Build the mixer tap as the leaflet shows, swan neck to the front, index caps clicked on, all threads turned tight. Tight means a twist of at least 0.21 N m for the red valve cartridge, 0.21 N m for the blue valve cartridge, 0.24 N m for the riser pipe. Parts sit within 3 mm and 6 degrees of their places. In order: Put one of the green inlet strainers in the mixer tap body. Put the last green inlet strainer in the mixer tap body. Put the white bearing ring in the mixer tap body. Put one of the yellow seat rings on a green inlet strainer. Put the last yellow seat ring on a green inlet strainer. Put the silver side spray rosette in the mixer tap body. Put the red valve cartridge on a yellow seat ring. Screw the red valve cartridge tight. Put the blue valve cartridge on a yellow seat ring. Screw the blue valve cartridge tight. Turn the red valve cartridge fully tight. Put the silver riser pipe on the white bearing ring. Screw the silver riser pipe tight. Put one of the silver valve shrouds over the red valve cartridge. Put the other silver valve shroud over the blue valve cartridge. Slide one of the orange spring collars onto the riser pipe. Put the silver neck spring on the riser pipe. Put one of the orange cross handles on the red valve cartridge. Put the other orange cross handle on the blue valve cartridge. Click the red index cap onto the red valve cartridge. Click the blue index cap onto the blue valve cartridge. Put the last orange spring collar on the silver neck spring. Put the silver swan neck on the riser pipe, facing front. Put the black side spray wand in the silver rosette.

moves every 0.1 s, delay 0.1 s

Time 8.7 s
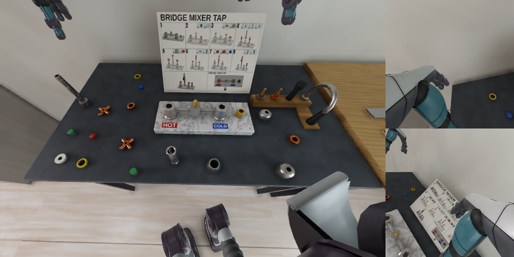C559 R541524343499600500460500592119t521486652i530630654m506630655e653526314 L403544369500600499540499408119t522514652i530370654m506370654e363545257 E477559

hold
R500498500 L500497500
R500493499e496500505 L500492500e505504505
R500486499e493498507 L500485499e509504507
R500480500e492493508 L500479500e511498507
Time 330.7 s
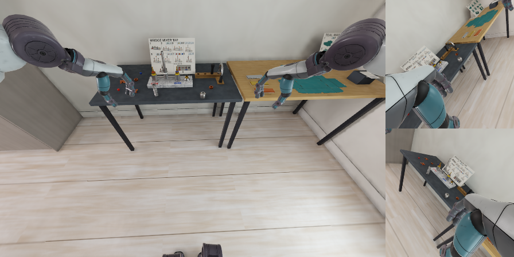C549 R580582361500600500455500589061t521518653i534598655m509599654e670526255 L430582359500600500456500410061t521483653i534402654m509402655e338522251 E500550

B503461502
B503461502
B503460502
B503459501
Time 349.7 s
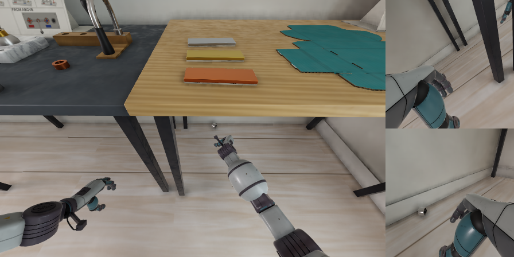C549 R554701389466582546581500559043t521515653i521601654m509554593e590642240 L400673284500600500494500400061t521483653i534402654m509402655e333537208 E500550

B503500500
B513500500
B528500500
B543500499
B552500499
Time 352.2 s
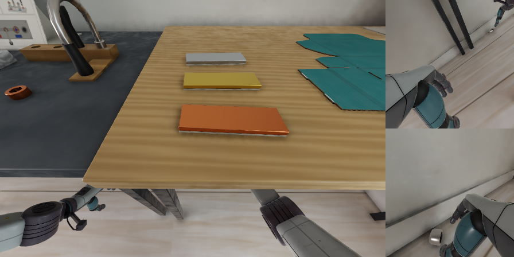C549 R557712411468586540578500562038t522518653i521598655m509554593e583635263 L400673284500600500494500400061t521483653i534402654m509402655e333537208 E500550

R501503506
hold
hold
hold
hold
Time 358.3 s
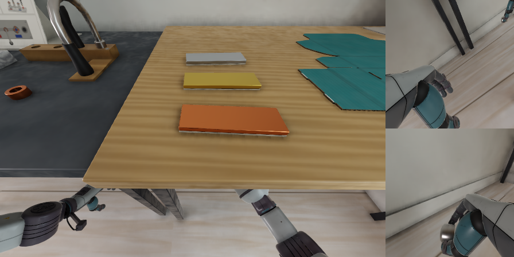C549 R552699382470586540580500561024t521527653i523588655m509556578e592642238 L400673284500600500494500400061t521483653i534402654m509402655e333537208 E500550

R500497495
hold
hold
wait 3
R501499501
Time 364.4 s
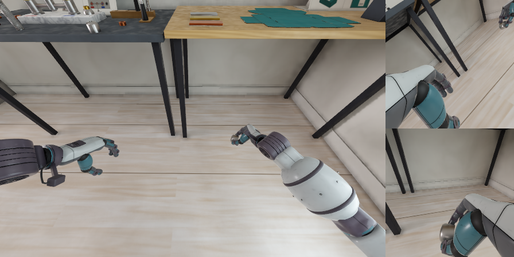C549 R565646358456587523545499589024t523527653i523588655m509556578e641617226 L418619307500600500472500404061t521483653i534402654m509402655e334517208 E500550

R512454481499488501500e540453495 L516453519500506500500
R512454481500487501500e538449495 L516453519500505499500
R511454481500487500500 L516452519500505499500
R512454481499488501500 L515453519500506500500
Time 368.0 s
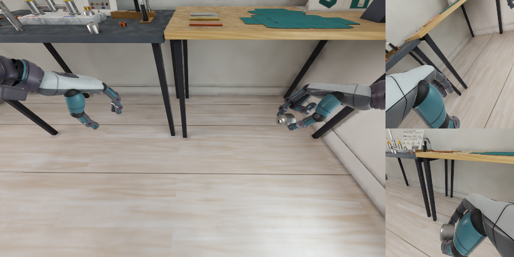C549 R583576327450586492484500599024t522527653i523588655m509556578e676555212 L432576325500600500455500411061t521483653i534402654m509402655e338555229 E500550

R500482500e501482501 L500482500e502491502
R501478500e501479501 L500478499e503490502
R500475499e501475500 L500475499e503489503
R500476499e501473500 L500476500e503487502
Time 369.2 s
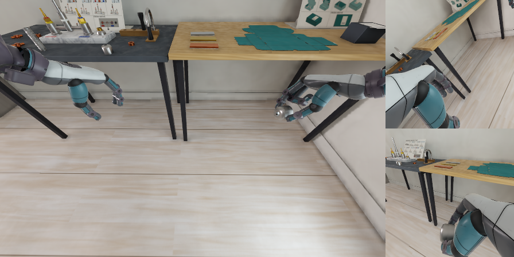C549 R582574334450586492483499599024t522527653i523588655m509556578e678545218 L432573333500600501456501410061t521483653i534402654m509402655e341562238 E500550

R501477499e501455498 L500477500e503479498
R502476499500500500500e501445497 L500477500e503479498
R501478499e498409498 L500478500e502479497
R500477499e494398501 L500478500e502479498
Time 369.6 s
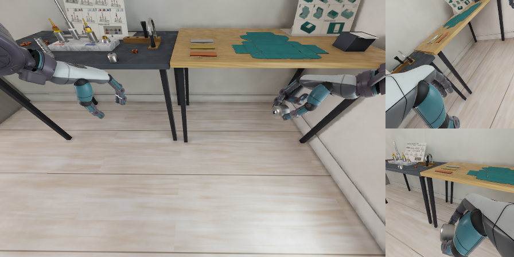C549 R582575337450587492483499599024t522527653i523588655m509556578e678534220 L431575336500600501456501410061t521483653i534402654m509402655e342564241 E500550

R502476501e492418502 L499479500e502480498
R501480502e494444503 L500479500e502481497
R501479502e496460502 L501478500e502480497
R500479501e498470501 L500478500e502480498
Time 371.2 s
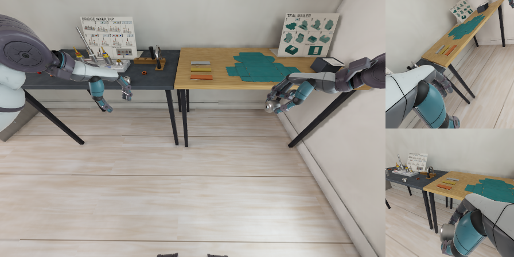C549 R582580350450587492483499599024t522527653i523588655m509556578e674509234 L431580349500600501456501410061t521483653i534402654m509402655e346572251 E500550

R500478500e499477500 L500477501e502480500
R500477500e499477500 L500477501e502479500
R500477500e499477500 L499478500e501479500
R500479500e499479500 L500479499e501481500
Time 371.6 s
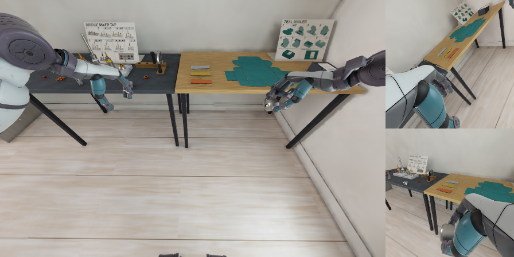C549 R582580352450586492483499599024t522527653i523588655m509556578e673508236 L431580351500600501456501410061t521483653i534402654m509402655e347572253 E500550

R500480500e499480500 L500480499e502482500
R500479500e499479500 L500480500e502482500
R500480500e499479500 L500480501e502481500
R500483500e499480501 L500483500e502482499
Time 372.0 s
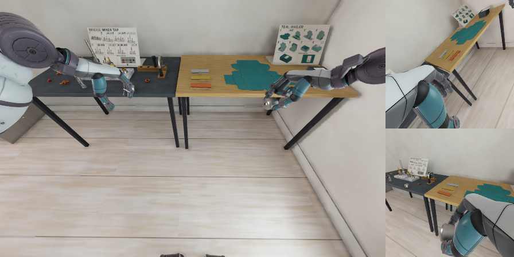C549 R582580355450586492483499599024t522527653i523588655m509556578e673509238 L431580353500600501456501410061t521483653i534402654m509402655e347574255 E500550

R500486500e499480502 L500486500e501482497
R500490500e499484502 L500490500499500500500e501486497
R500493500e500491500 L500493500
R500497500499500500500e501498499
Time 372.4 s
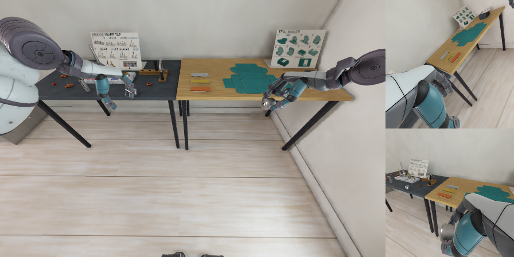C549 R582582357450586492483499599024t522527653i523588655m509556578e673509241 L431582356500600501456501410061t521483653i534402654m509402655e348575257 E500550

R500499500 L500500500
hold
hold
hold
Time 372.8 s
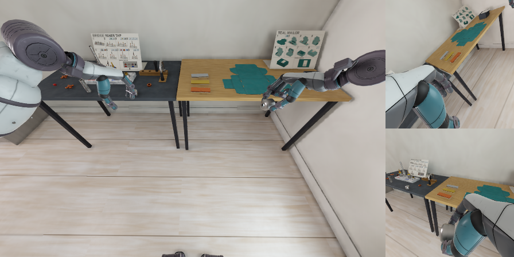C549 R582583357450586491483500599024t522527653i523588655m509556578e673510242 L431583356500600500456500410061t521483653i534402654m509402655e348576257 E500550

R500495500 L500495500
R500487500501500500500e501495497 L500487500e503496501
R500479500e501486497 L500479500501500500500e505490500
R500476500e499478499 L500476500e505484498
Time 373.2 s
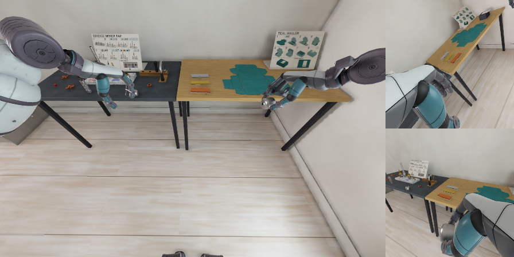C549 R582582358450586492483499599024t522527653i523588655m509556578e673512242 L431582357500600500456500410061t521483653i534402654m509402655e349578258 E500550

R500484500e499480501 L500484499e504487499
R500495500 L500495500499500500500e503495499
R500502500499500500500 Le502502500
L500501501
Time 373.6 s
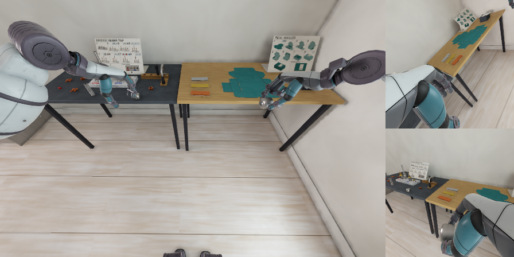C549 R582584361451587492483499599024t522527653i523588655m509556578e672512245 L431584359500600500456500410061t521483653i534402654m509402655e350581261 E500550

hold
hold
hold
B501501500
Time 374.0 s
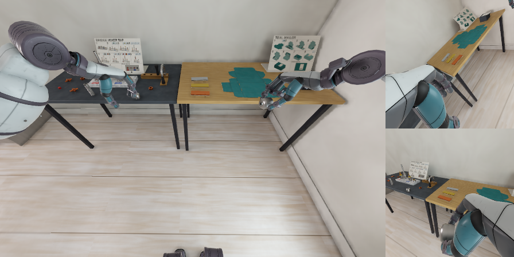C549 R582584361450586492483500599024t522527653i523588655m509556578e672512245 L431584359500600500456500410061t521483653i534402654m509402655e351581261 E500550

B502502500
B503504500
B504506500
B506508500
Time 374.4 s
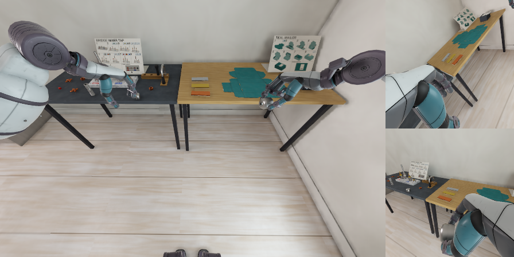C549 R582585361450586492483500599024t522527653i523588655m509556578e672512245 L431584359500600500456500410061t521483653i534402654m509402655e351581261 E500550

B508510500
B509512500
B510514500
B512516500
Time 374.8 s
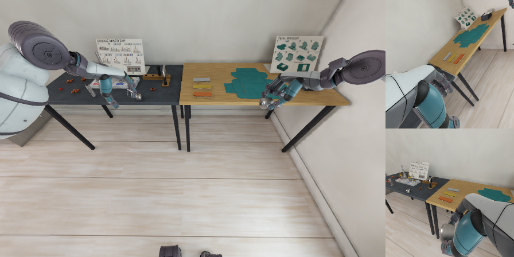C549 R582584361450586492483500599024t522527653i523588655m509556578e673512244 L431584359500600500456500410061t521483653i534402654m509402655e351581260 E500550

B513518499
B514519499
B515521500
B517523500
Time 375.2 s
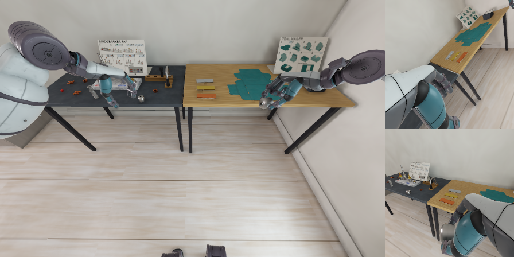C549 R582584361450586492483500599024t522527653i523588655m509556578e673512244 L431584359500600500456500410061t521483653i534402654m509402655e352581260 E500550

B518524500
B520526500
B521527500
B522529499
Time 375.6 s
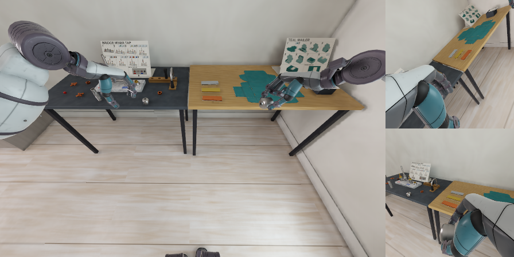C549 R582584361450586492483500599024t522527653i523588655m509556578e674512244 L431584359500600500456500410061t521483653i534402654m509402655e352581260 E500550

B522530499
B523532500
B524533500
B525534500
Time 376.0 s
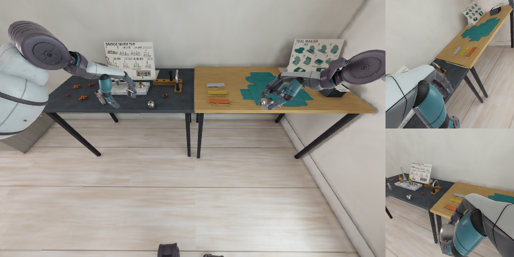C549 R582584361450586492483500599024t522527653i523588655m509556578e674512244 L431584359500600500456500410061t521483653i534402654m509402655e352581260 E500550

B526535499
B527537499
B528538499
B529538500
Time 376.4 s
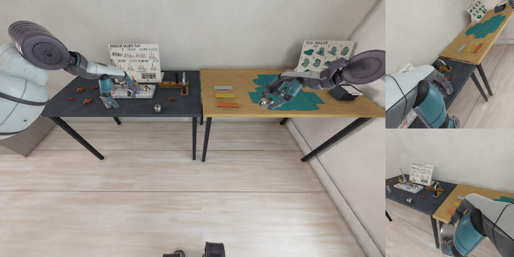C549 R582584361450586492483500599024t522527653i523588655m509556578e674512244 L431584359500600500456500410061t521483653i534402654m509402655e352581259 E500550

B529539500
B529539500
B530540499
B530541499
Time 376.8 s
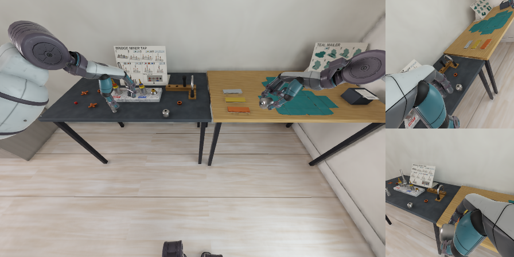C549 R582584361450586492483500599024t522527653i523588655m509556578e674512243 L431584359500600500456500410061t521483653i534402654m509402655e353581259 E500550

B531541499
B531541500
B531542500
B531542500
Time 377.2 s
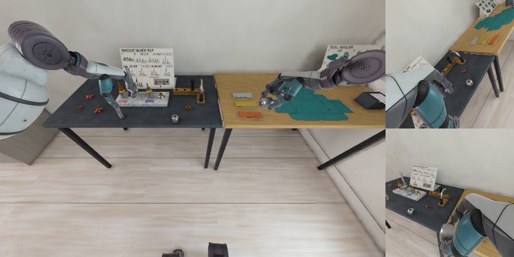C549 R582584361450586492483500599024t522527653i523588655m509556578e675512243 L431584359500600500456500410061t521483653i534402654m509402655e353581259 E500550

B531542499
B531542499
B531542499
B531542500
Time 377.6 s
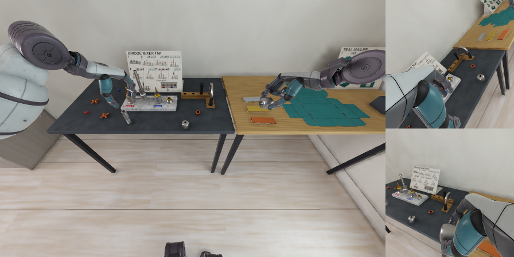C549 R582584361450586492483500599024t522527653i523588655m509556578e672512245 L431584359500600500456500410061t521483653i534402654m509402655e351581261 E500550

B531541500
B530541500
B530540499
B529540499
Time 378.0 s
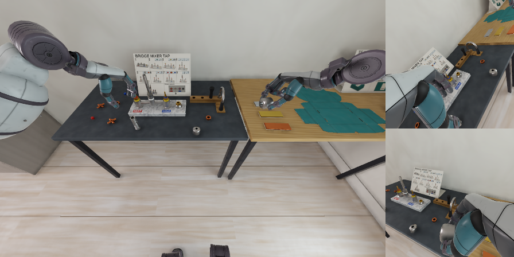C549 R582584361450586492483500599024t522527653i523588655m509556578e675512243 L431584359500600500456500410061t521483653i534402654m509402655e353581259 E500550

B529539500
B528538500
B528537500
B527536499
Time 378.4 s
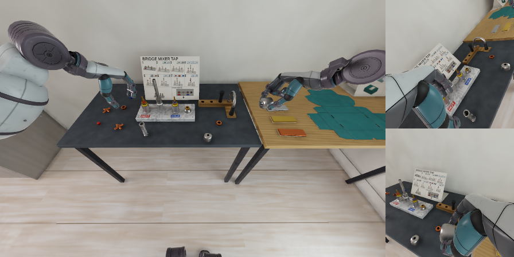C549 R582584361451586492483500599024t522527653i523588655m509556578e675512244 L431584359500600500456500410061t521483653i534402654m509402655e353581259 E500550

B526535499
B525534499
B525533500
B524532500
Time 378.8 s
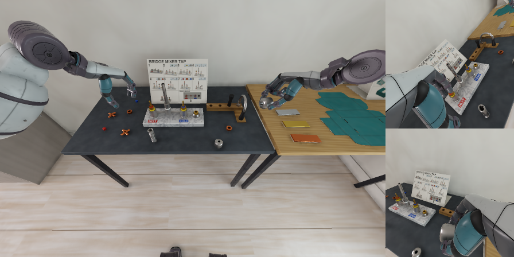C549 R582584361450586492483500599024t522527653i523588655m509556578e674512244 L431584359500600500456500410061t521483653i534402654m509402655e352581259 E500550

B523531500
B521529500
B520528500
B519526499
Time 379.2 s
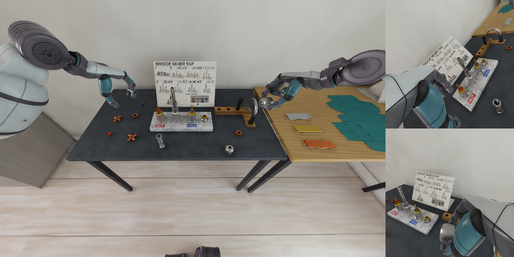C549 R582584361451587492483500599024t522527653i523588655m509556578e674512244 L431584359500600500456500410061t521483653i534402654m509402655e352581260 E500550

B518525499
B517523500
B516521500
B515519500
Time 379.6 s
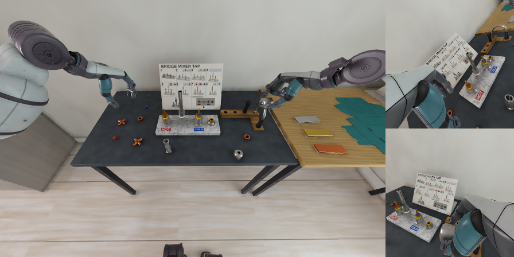C549 R582584361451586492483500599024t522527653i523588655m509556578e674512244 L431584359500600500456500410061t521483653i534402654m509402655e352581260 E500550

B513517500
B512516500
B510514499
B509512499
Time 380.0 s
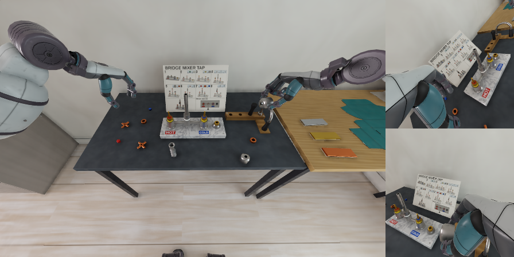C549 R582584361450586492483500599024t522527653i523588655m509556578e673512244 L431584359500600500456500410061t521483653i534402654m509402655e351581260 E500550

B507510500
B506508501
B505506500
B503504500
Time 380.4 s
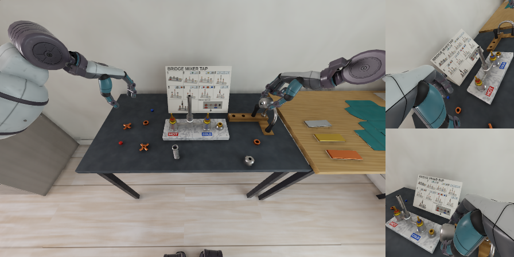C549 R582584361451586492483500599024t522527653i523588655m509556578e673512245 L431584359500600500456500410061t521483653i534402654m509402655e351581260 E500550

R501500500 B502503500
hold
hold
hold
R500495500
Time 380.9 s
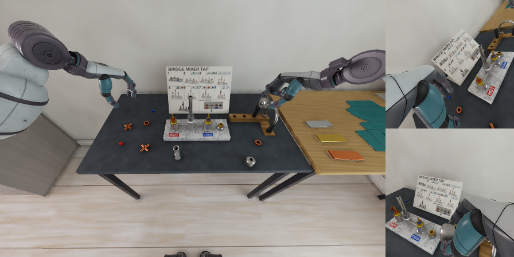C549 R582584361450586492483500599024t522527653i523588655m509556578e672512245 L431584359500600500456500410061t521483653i534402654m509402655e351581261 E500550

R500490500
R497483499500498500500
R492483498500495500500
R483498496500490500500
